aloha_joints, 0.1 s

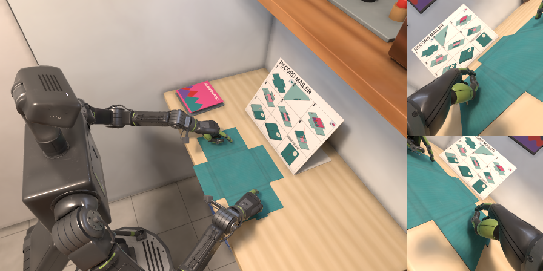R joints 28 33 -33 98 35 -47 9, 574 -155 5, 31 15 -94, 85 41 34, 0, tips 33 78 95, 29 110 121, 5 40 64, -10 37 59, -22 37 54. L joints 26 36 -34 102 21 -50 28, 574 184 5, 33 -9 -94, -91 22 -34, 0, tips 33 -78 94, 28 -110 121, 5 -40 64, -10 -37 59, -22 -37 54. Torso joints 423. Base. Camera 226 -638 1062, 22 63 -75, 94 -34 -1
[0.462, 0.621, -0.592, 1.775, 0.374, -0.876, 0.482, 0.00, 0.033, -0.078, 0.094, 0.028, -0.110, 0.121, 0.005, -0.040, 0.064, -0.010, -0.037, 0.059, -0.022, -0.037, 0.054, 0.482, 0.582, -0.568, 1.717, 0.607, -0.820, 0.163, 0.00, 0.033, 0.078, 0.095, 0.029, 0.110, 0.121, 0.005, 0.040, 0.064, -0.010, 0.037, 0.059, -0.022, 0.037, 0.054, 0.423, 0.000, 0.000, 0.000]

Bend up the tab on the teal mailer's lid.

[0.444, 0.608, -0.597, 1.746, 0.353, -0.839, 0.480, 0.00, 0.033, -0.079, 0.094, 0.029, -0.110, 0.121, 0.006, -0.040, 0.065, -0.010, -0.038, 0.058, -0.022, -0.037, 0.054, 0.464, 0.573, -0.574, 1.691, 0.594, -0.784, 0.153, 0.00, 0.033, 0.078, 0.094, 0.029, 0.110, 0.121, 0.005, 0.040, 0.064, -0.010, 0.037, 0.059, -0.022, 0.037, 0.054, 0.423, 0.000, 0.000, 0.000]
